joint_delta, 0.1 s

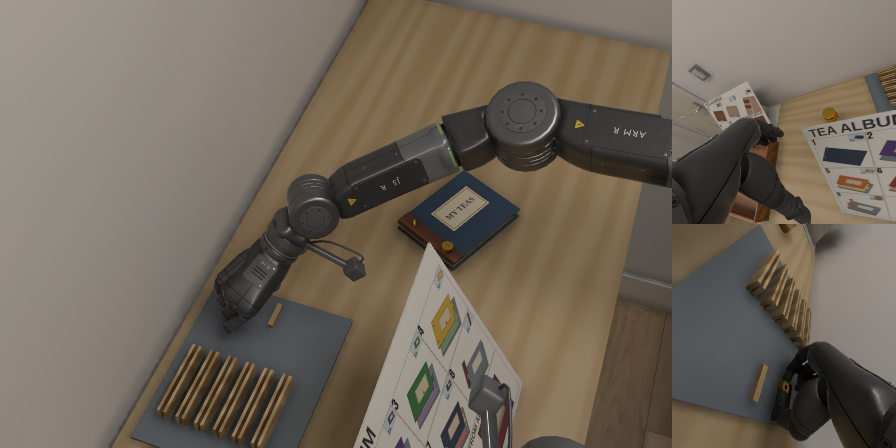R joints 89 35 -109 43 -58 30 116, 722 -347 6, 32 -28 -91, 65 76 0, 4, tips 18 32 106, 18 60 108, 6 44 66, -10 40 59, -21 40 53. L joints 90 27 -45 86 50 -106 39, 588 172 318, 0 0 -100, -100 0 0, 96, tips 15 12 123, 21 -106 124, 4 -106 125, -13 -107 122, -28 -104 102. Torso joints 245. Base. Camera 649 405 1116, -6 -63 -78, -99 13 -2

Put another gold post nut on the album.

R514507493514494503513496t500505497i501495497m500500498r500501499l500501498 L500500500501500499500500 B500500500
